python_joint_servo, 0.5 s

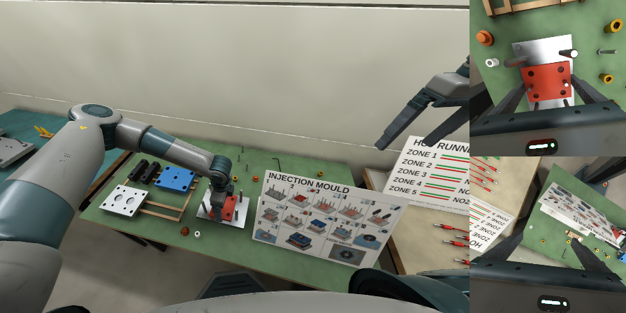R joints 7 114 5 120 117 -88 29, 392 -490 1263, 0 0 -100, 0 100 0, 128. L joints 86 14 -117 116 -107 67 -2, 438 9 895, 0 0 -100, 94 -33 0, 116. Torso joints 821. Base. Camera 134 -11 1545, 67 -6 -74, -10 -100 0
right.servo_j([0.124, 1.995, 0.091, 2.099, 2.045, -1.541, 0.514])
right.gripper.move(0.128)
left.servo_j([1.509, 0.240, -2.042, 2.029, -1.864, 1.172, -0.043])
left.gripper.move(0.116)
torso.move(0.821)
base.move(0.000, 0.000, 0.000)

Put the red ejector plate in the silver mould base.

right.servo_j([0.123, 1.995, 0.091, 2.099, 2.044, -1.540, 0.514])
left.servo_j([1.506, 0.245, -2.042, 2.027, -1.864, 1.164, -0.051])
left.gripper.move(0.128)
